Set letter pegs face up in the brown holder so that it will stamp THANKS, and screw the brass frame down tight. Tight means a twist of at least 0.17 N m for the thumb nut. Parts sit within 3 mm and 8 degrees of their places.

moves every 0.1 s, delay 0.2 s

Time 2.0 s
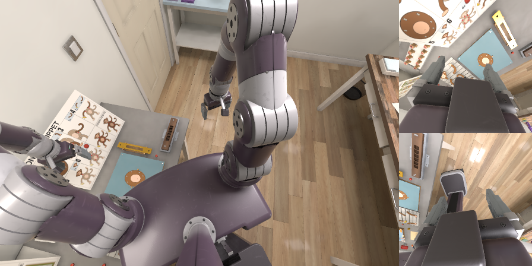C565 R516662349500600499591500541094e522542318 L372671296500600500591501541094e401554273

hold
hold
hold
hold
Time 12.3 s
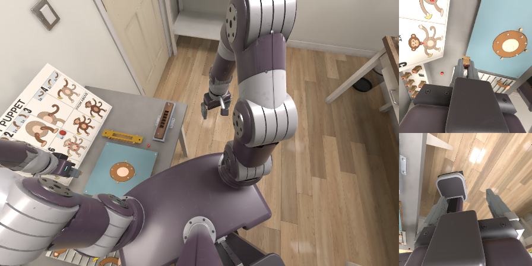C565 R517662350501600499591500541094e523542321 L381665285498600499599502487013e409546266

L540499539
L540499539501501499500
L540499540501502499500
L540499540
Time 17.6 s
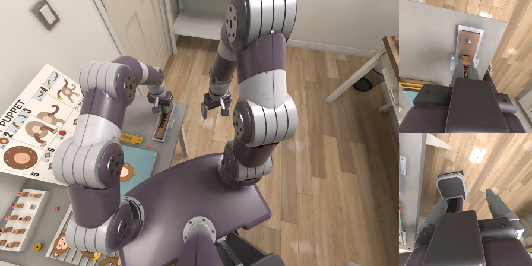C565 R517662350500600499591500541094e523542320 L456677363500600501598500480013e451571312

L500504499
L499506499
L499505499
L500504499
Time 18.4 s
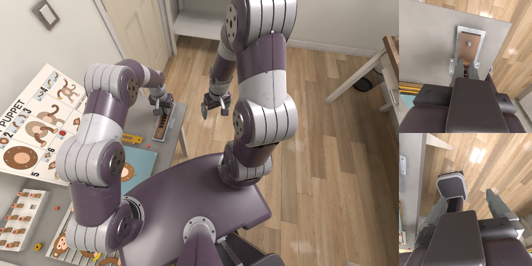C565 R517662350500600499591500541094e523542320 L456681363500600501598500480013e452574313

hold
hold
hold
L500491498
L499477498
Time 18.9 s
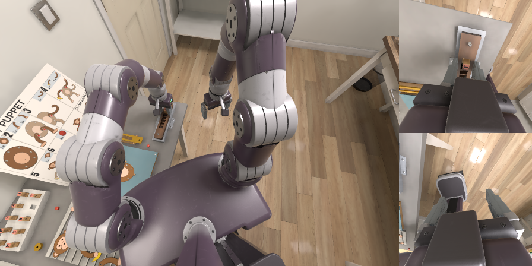C565 R517662350500600499591500541094e523542320 L456681363500600500598500480036e452574313

L496473494
L490481488
L481491480500499500500
L472497471
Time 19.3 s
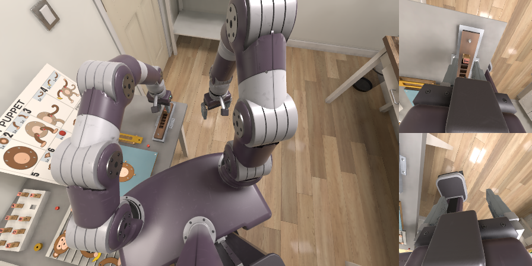C565 R517662350500600499591500541094e523542320 L455674362500600501598500480036e451569310

L466499464499499500500
L463500461499499500500
L462500460
L462500459500499500500
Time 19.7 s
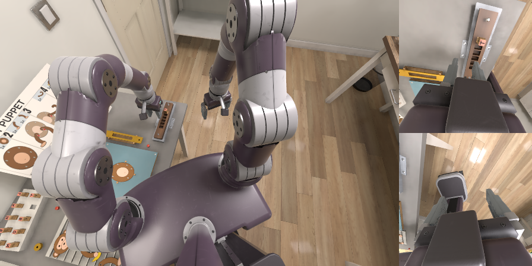C565 R517662350500600499591500541094e523542320 L447672353500600501598500481036e445561305

L461500459
L461500460499499501500
L462500459499498501500
L462500459
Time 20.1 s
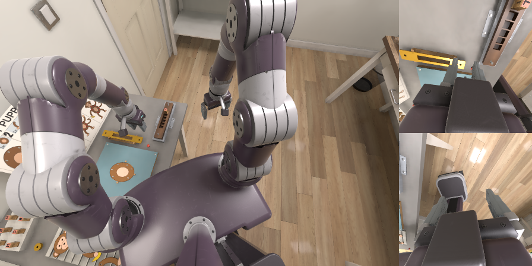C565 R517662350500600499591500541094e523542320 L429672334501600502598499482036e435555297

L462500460499499501500
L462500460
L462500460499499501500
L462500459
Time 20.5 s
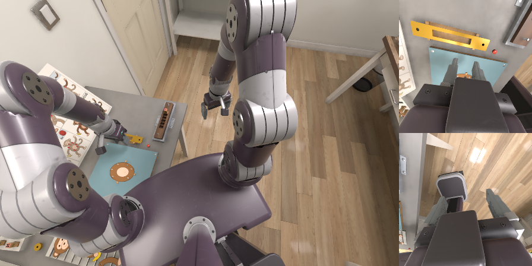C565 R517662350500600499591500541094e523542320 L413672317501600501599500484036e425552289

L462500460499499501500
L462500460499498501500
L461500460
L461499459499499501500
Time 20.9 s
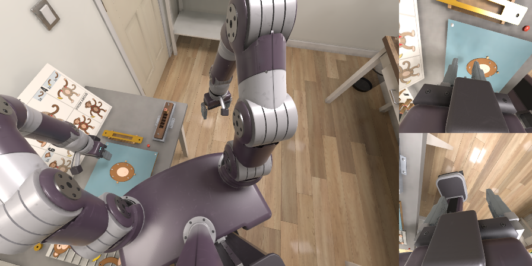C565 R517662350500600499591500541094e523542321 L397673300501600501599499485036e415551279

L461499460499499501500
L462500460499499501500
L462500460499499501500
L461499460499499501500
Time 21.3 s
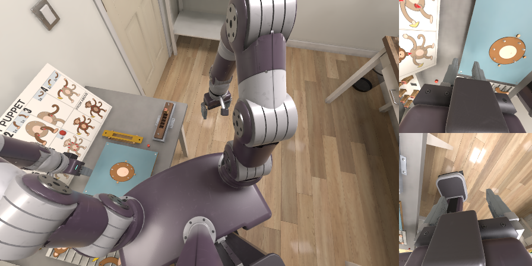C565 R517662350500600499591500541094e523542321 L383673286501600501599499487036e405551268

L461500460499499501500
L459500462499499501500
L457500466499499501500
L454500470499499501500
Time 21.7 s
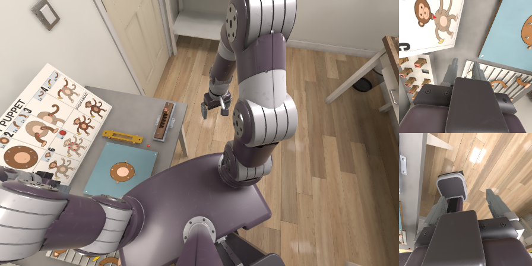C565 R517662350500600499591500541094e523542321 L364673267501600501599499488036e396554258

L452500473499499501500
L450500476499499501500
L450501477499499501500
L451501477499498501500
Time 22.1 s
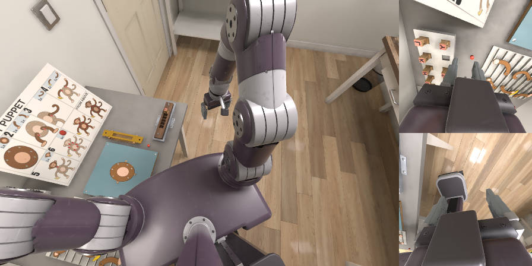C565 R517662350500600499591500541094e523542321 L345673254501600501599499490036e387560250

L457500480
L467500485
L480499491
L492499496
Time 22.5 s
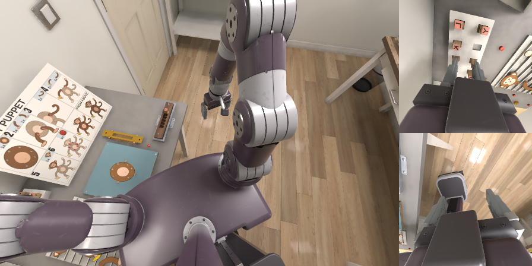C565 R517662350500600499591500541094e523542321 L325674244501600500600499492036e377571245

L499499499
hold
hold
hold
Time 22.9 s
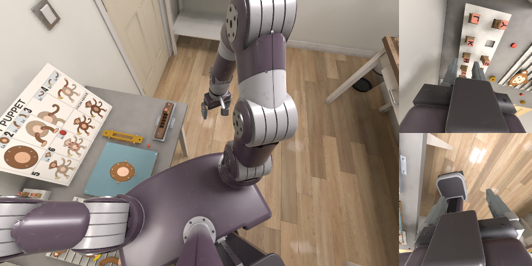C565 R517662350500600499591500541094e523542321 L320674242501600500600499492036e375574243

hold
L502499500
hold
hold
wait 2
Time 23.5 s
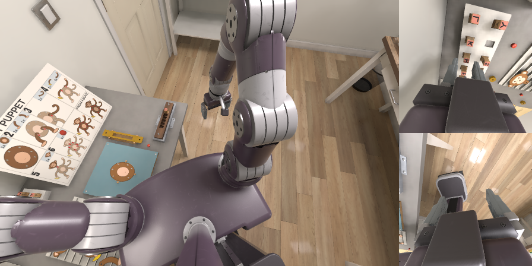C565 R517662350501600499591500541094e523542321 L320674242500600500600500492036e375574243

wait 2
L502505500
L502512500
L502515500501500501500
L501512499
L502506499
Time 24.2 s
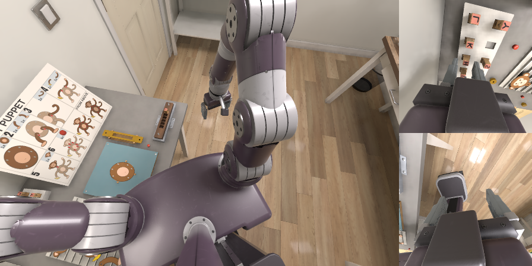C565 R517662350500600499591500541094e523542321 L320678242500600500600500492036e374576243

hold
hold
hold
L501499500500500500464
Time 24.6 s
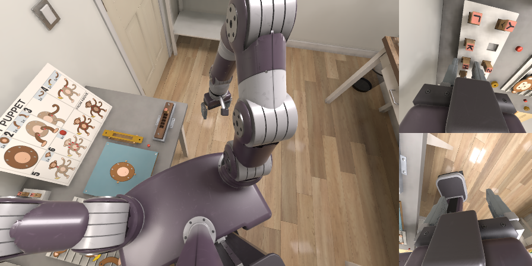C565 R517662350500600499591500541094e523542321 L320681242500600501600500492036e374578243

hold
hold
hold
hold
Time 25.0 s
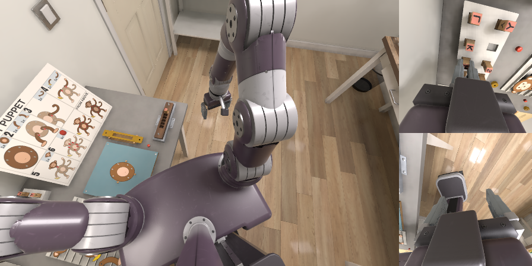C565 R517662350500600499591500541094e523542321 L320681242500600501600500492013e374578243

hold
L501481499
L502465500
L505462501
L508470503
L516481508
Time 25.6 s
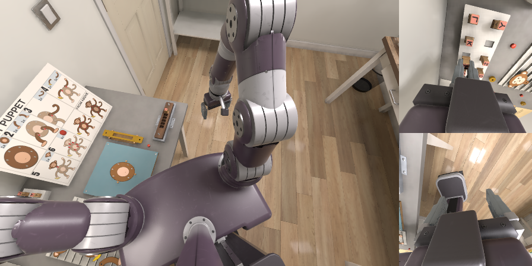C565 R517662350501600499591500541094e524542321 L321674242499600501600501492013e376573243

L525491513
L536497518500501499500
L545498523
L548498525500501500500
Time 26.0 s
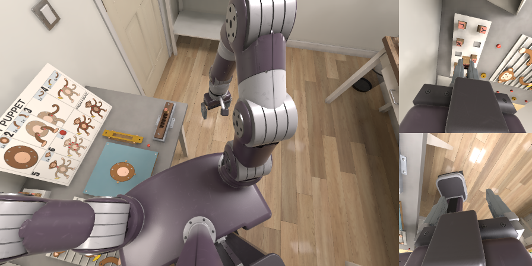C565 R517662350501600499591500541094e523542321 L326665246499600500600501492013e382564245

L549499525500501500500
L548500525500501499500
L548499527
L546499529500501499500
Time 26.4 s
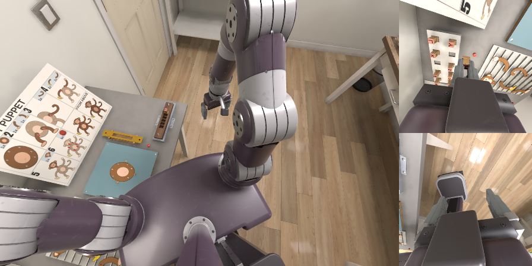C565 R517662350501600499591500541094e523542321 L345665256498600500600502491013e391554251

L544499531501502499500
L542499534
L541500536501501499500
L540500536500501499500
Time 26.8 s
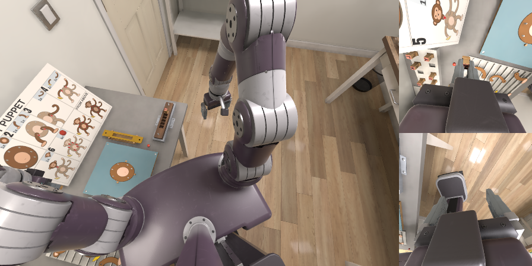C565 R517662350501600499591500541094e523542321 L366665271499600500599501489013e401549258

L539499536
L539499537501501499500
L539499537
L540499537501502499500
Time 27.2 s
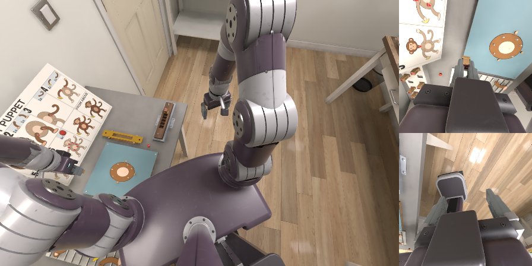C565 R517662350501600499591500541094e523542321 L383665287499600499599501488013e410546267

L540499537
L539500537
L539500537501501499500
L539499537
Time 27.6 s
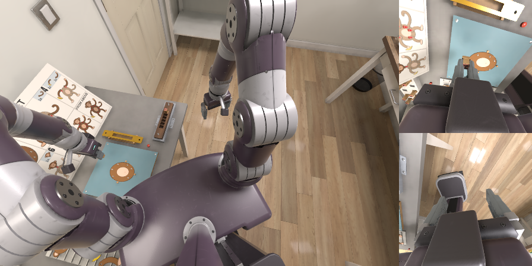C565 R517662350501600499591500541094e523542321 L399665303499600499599501486013e419546276

L539499538502502499500
L539499537
L539499537501501499500
L539499537
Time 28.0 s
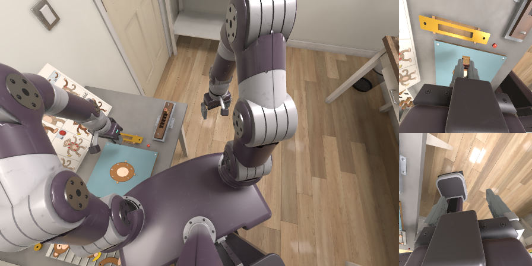C565 R517662350501600499591500541094e523542320 L416665319499600499599501484013e428547284

L539499538501501499500
L539500538
L539499538501501499500
L539499537
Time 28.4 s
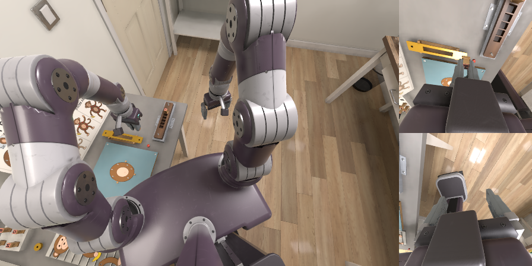C565 R517662350500600499591500541094e523542320 L432665335499600499598501483013e437551292

L539500537501501499500
L536501534501502499500
L531504529
L520511519
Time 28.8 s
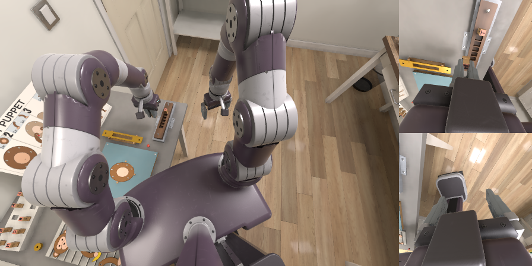C565 R517662350500600499591500541094e523542320 L446665349499600499598501482013e446557301

L510518510
L503521504
L500520501
L500513499
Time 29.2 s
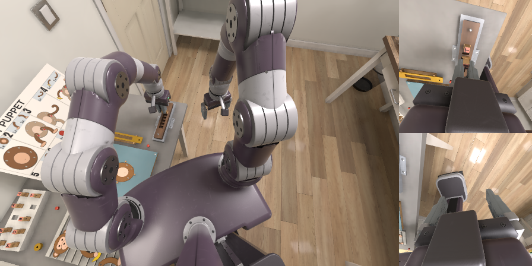C565 R517662350500600499591500541094e523542320 L455671358500600499598500480013e451565307

hold
hold
hold
hold
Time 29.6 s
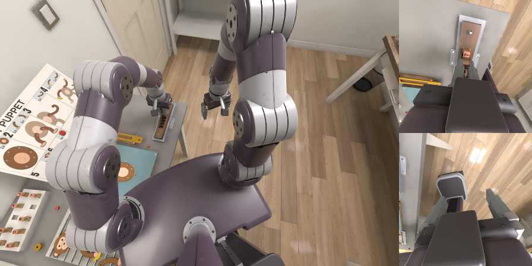C565 R517662350500600499591500541094e523542320 L456676358500600500598500480013e451568309

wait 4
L499499498
L498499498
hold
hold
hold
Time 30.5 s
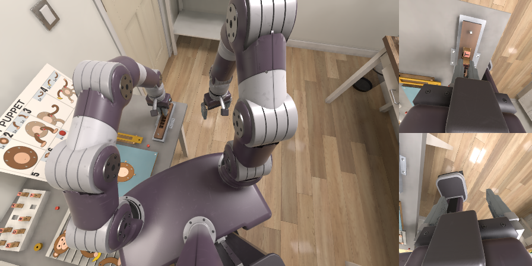C565 R517662350500600499591500541094e523542320 L455676358500600500598500480013e451568309

L500500499
L499501500
hold
hold
hold
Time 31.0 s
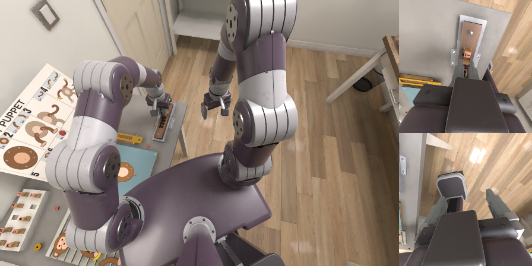C565 R517662350500600499591500541094e523542320 L455676358500600500598500480013e451569309

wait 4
L500500499
L500502499
L500503499
L500503499501500500500
L499504499
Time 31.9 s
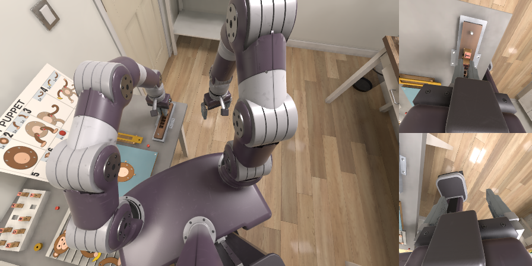C565 R517662350500600499591500541094e523542320 L455677359500600500598500480013e451569310

L499504498
L500499499
hold
hold
